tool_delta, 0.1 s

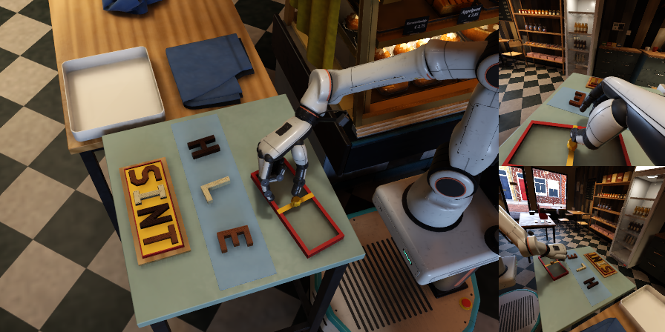R 103 1047 652, 6 85 -53, -94 -13 -32, 28, tips 21 32 177, 21 101 178, 9 62 106, -14 57 93, -30 56 84. Base. Camera 1995, 1 82 57, 100 -2 0

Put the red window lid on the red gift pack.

R499469503500505516501t500500500i500500500m500500499r500500500l500500500 B500500500
